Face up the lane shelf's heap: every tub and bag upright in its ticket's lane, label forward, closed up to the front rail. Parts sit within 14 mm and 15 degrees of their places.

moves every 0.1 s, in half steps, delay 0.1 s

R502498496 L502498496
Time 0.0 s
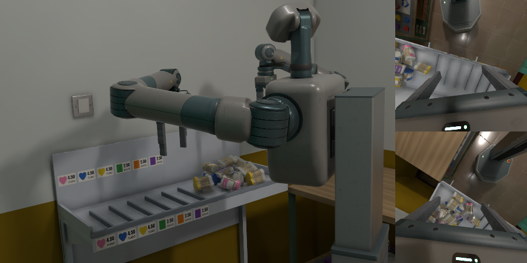C510 R567575723500600500451500413128e642545737 L471592665500600500451500413128e445532584

R502494496 L502494496
R502484496e496488503 L502484496e503488504
R500468496e496474503 L501468498e503472504
R500450496e494460503 L499450497e503456504
R500438496e491454504 L500438496e503448504
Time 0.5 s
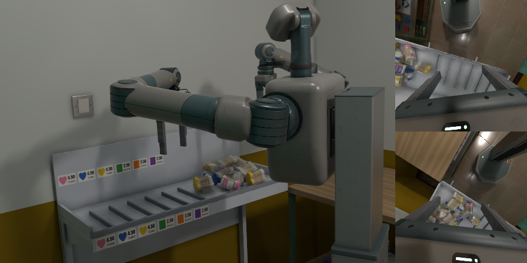C510 R567572723500600500451500413128e641542737 L471589665500600500451500413128e445528584

R502438496e492452502 L500438496e503446504
R501440498e495450502 L502442496e503448504
R501448498e497452501 L502448496e503452504
R499450497e497454501 L502450496e503454504
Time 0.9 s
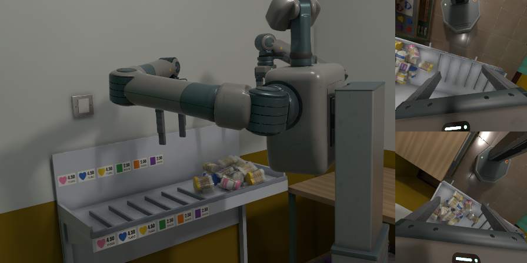C510 R567562723500600500451500413128e641534737 L471579665500600500451500413128e445520584

R500454496e497458501 L502454496e501458503
R500454496e497460501 L500456496e501458503
R502456496e497460501 L500456496e500460504
R502452496e497456501 L499454497e500456504
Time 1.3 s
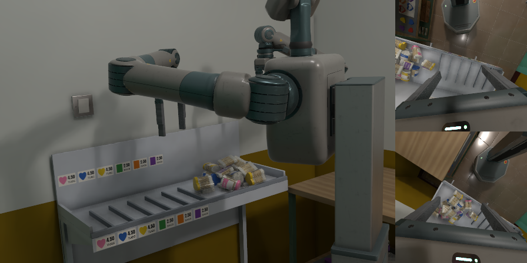C510 R567555723500600500451500413128e641527737 L471572665500600500451500413128e445512584

R502446496e497450501 L501446498e502450505
R500442496e497446501 L501442498e502446505
R500442496e497446501 L502442496e503446504
R500448496e497452501 L502448496e501450503
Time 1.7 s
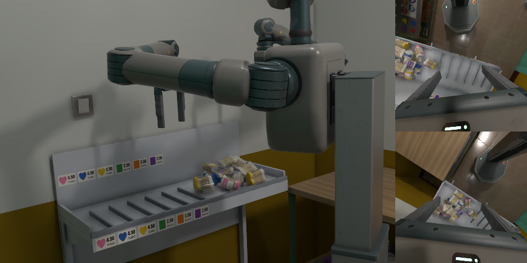C510 R567547723500600500451500413128e641518737 L471564665500600500451500413128e445504584

R502460496e505452498 L502462496e501460503
Re504466500
L500490496
hold
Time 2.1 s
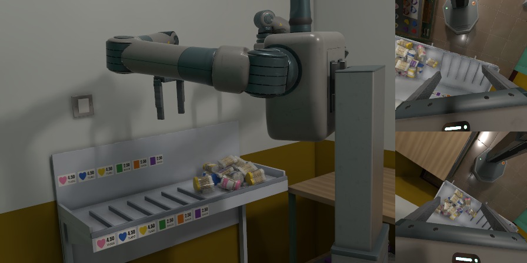C510 R567541723500600500451500413128e642511737 L471558665500600500451500413128e445499584

hold
hold
B501500499
B505501490
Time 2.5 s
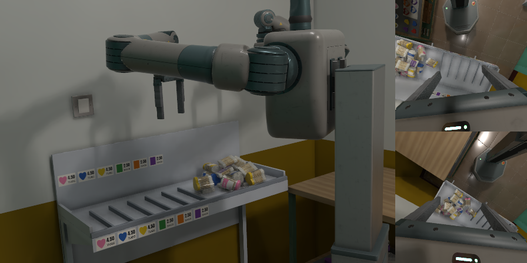C510 R567541723500600500451500413128e642511737 L471558665500600500451500413128e445498584

B512502476
B521503459
L499500502 B529503445
B535503434
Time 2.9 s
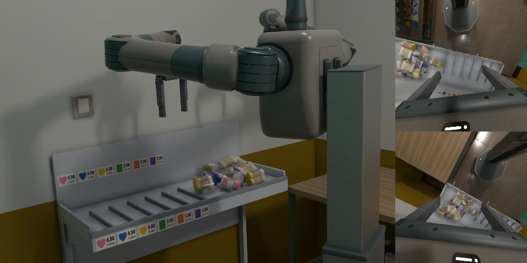C510 R576541726500600500442500418128e651512733 L474558679500600500442500418128e440499602

B539504428
B540504426
B538504429
B533503435
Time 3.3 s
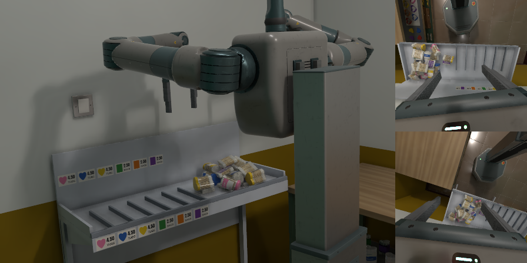C510 R591541733500600500427500432128e667511723 L482559707500600500427500432128e433498638

B528503445
B521502459
B513501475
hold
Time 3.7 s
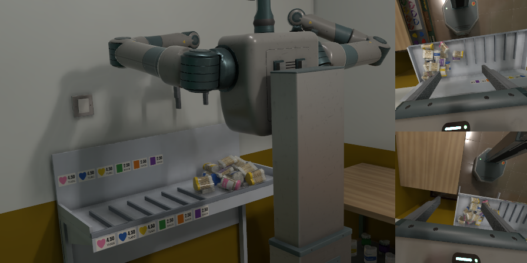C510 R602541735500600500419500442128e676511715 L491558723500600500419500442128e433498660

hold
hold
hold
hold
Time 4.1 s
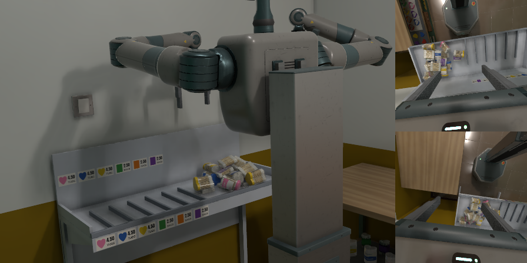C510 R603541734500600500419500442128e676511715 L491558722500600500419500442128e433498660

hold
hold
R497500496
R494502494 L499496493
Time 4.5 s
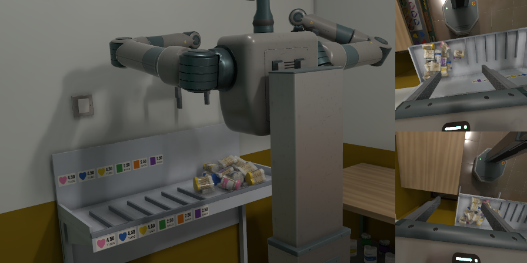C510 R603541735500600500419500442128e676511715 L491558723500600500419500442128e433498660

R488508498499500502500
R480514503498500504500
R473522508497502505500e488512514
R465528510495502504500e484510516 Le504502502
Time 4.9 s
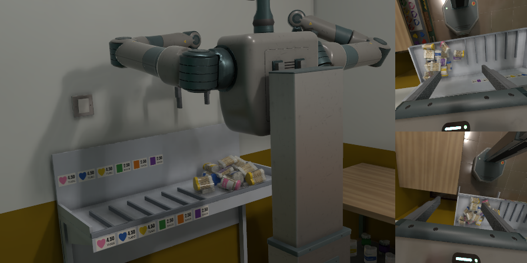C510 R600544735499600499419498442128e675513716 L491558722500600500419500442128e433498660

R459534509494502506500
R451538510494500506500
R446542512496500507500e476516528
R443548512496500507500e473516529
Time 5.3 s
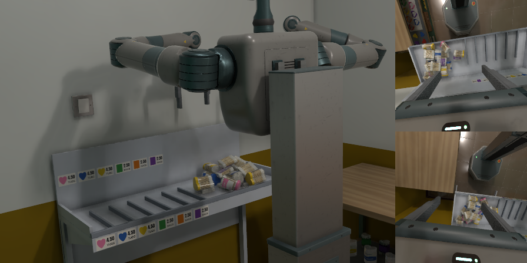C510 R593550737496600495418494443128e672515720 L491558723500600500419500442128e433498660

R439552512494502506500e470510529 Le504500502
R436556513494502506500e467510532
R433558514e462506536
R433560514497500505500e461506534
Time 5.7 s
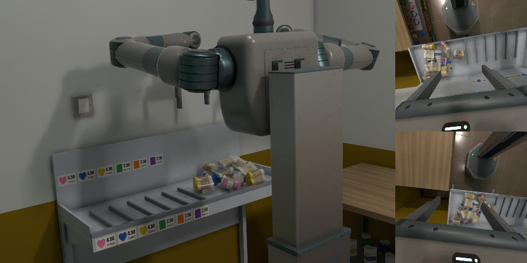C510 R583559740493599492418490444128e666516725 L491558723500600500419500442128e433498660

R434562512e459504534
R437564511e460502533
R440564510e457496533
R444564511500500500500e457492533
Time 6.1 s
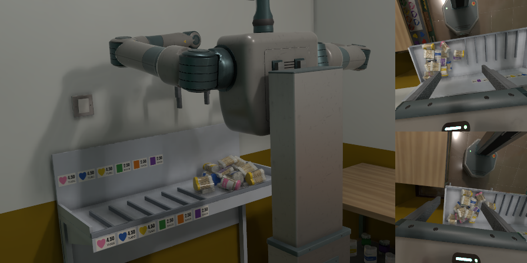C510 R573569743492599491418488443128e660517730 L491558723500600500419500442128e433498660

R449564511503500499500e458490532
R455562512504498497500e458486532
R462560511505498496500e459484530
R470556513505498496500e459480525 Le504500502
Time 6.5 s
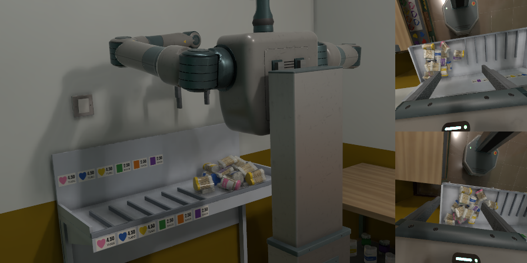C510 R565580745493599492419490443128e653515735 L491558723500600500419500442128e433498660

R476552514507500495500e463478523 Le504498502
R482548513507500495500e466476520 Le504508505
R488544514507498495500e470478518
R492540514507498495500e474478515
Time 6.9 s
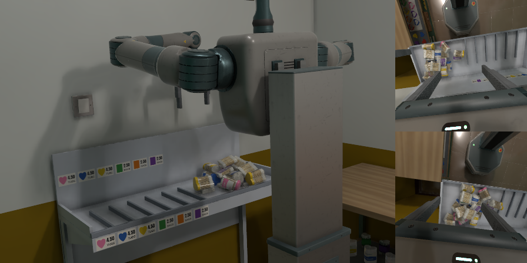C510 R562589748496600495419494442128e648511738 L491558723500600500419500442128e433498660

R495534513e477480513
R498528512506500497500e478480511
R501522510506500497500e479482509
R502518508e480486507
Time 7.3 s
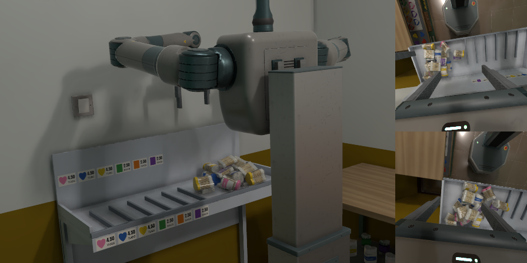C510 R561594750499600498419498442128e645508740 L491558723500600500419500442128e433498660

R502512505504500497500e485488506
R501506503
hold
hold
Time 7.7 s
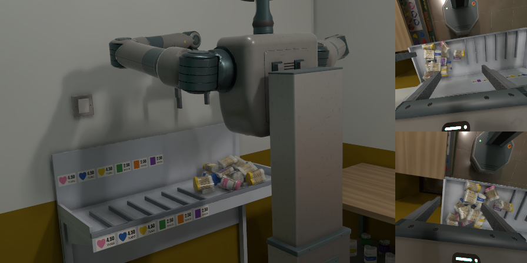C510 R562596751500600500419500442128e643506740 L491558723500600500419500442128e433499660

R499498497
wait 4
R498496495
R499496493
hold
hold
hold
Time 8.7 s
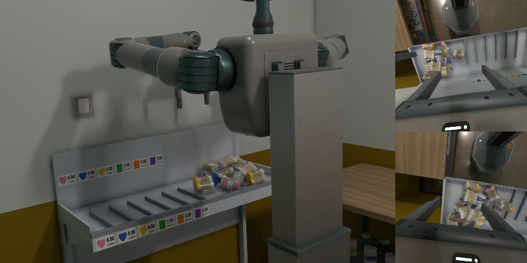C510 R562596751500600500419500442128e643506740 L491558723500600500419500442128e433499660

R496498498501500498472 L497500496500500500472
R482504504 L486510492
R463514514 L468526487
R433528527 L441548479
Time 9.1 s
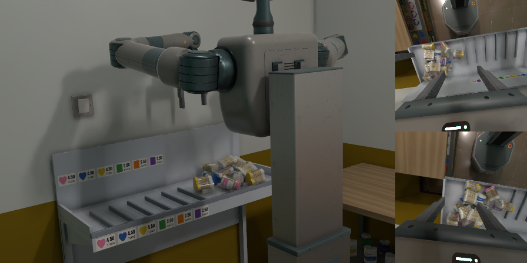C510 R560597752500600500419500442100e641506741 L490559722500600500419500442100e432500659

R407540538 L417568473
R388550546500498500500 L401582469
R381552551 L393586467
R381554551e363526535 L394588465
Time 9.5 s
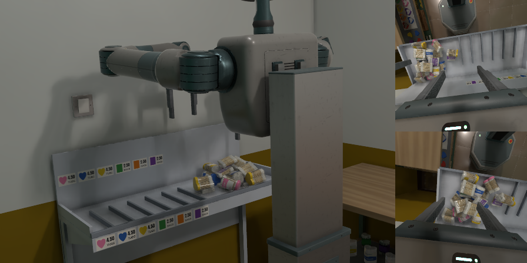C510 R544604759501600499419500441100e623509748 L475571718500600500419500442100e422507651

R386550550 L396588466e439550440
R402544542 L396588466
R421534532 L396588466
R450522521 L394590465502498501500
